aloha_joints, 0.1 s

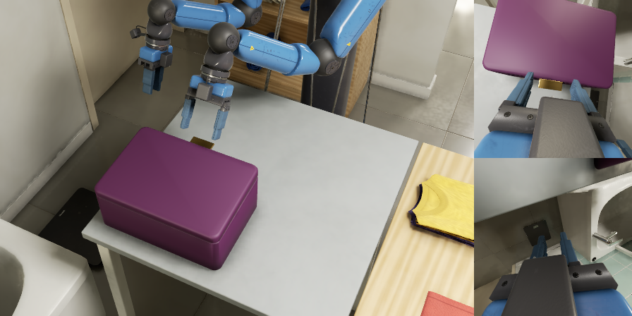R joints 21 -6 126 8 -99 -109, 436 -323 92, 37 0 -93, 93 0 37, 30. L joints -36 26 99 -21 -95 32, 591 -55 192, 57 3 -82, 6 -100 0, 76. Torso joints 655. Base. Camera 1448 541 1225, -58 -34 -74, -50 87 0
[-0.627, 0.445, 1.720, -0.370, -1.663, 0.558, 0.81, 0.375, -0.105, 2.194, 0.138, -1.729, -1.897, 0.31, 0.655, 0.000, 0.000, 0.000]

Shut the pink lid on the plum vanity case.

[-0.575, 0.549, 1.618, -0.275, -1.770, 0.529, 0.81, 0.375, -0.105, 2.194, 0.139, -1.730, -1.897, 0.31, 0.655, 0.000, 0.000, 0.000]
